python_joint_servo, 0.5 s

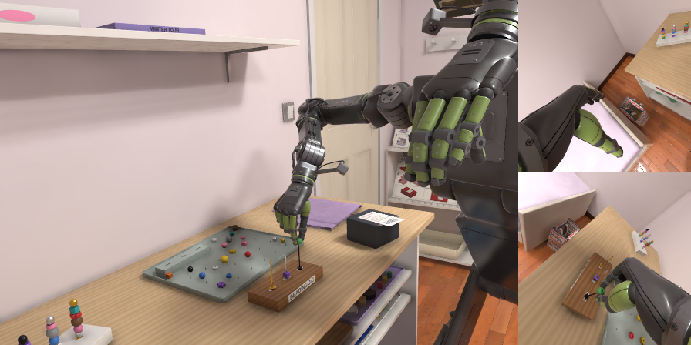R joints 41 85 -66 135 43 -45 44, 360 -276 115, 0 0 -100, 93 36 0, 5, tips 15 32 125, 16 59 126, 7 45 65, -10 43 57, -22 42 52. L joints 81 42 -41 105 60 -110 43, 509 227 403, 0 0 -100, -100 0 0, 96, tips 15 12 123, 21 -106 124, 4 -106 125, -13 -107 122, -28 -104 102. Torso joints 442. Base. Camera 933 502 511, -51 -83 -22, -84 53 -7
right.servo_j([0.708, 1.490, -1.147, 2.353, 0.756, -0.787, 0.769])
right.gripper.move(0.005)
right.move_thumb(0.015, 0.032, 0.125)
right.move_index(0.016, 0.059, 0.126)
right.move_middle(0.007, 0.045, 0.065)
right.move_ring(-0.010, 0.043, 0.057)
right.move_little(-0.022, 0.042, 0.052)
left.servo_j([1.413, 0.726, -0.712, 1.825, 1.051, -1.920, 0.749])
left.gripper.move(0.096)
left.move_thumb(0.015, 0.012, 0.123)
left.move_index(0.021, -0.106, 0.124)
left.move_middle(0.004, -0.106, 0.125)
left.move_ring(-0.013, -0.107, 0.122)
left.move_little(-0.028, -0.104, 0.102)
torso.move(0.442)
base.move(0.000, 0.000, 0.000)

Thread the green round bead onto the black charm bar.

right.servo_j([0.683, 1.470, -1.161, 2.334, 0.707, -0.771, 0.789])
right.gripper.move(0.000)
right.move_thumb(0.015, 0.040, 0.123)
right.move_index(0.017, 0.051, 0.124)
right.move_middle(0.007, 0.044, 0.065)
right.move_little(-0.021, 0.041, 0.052)
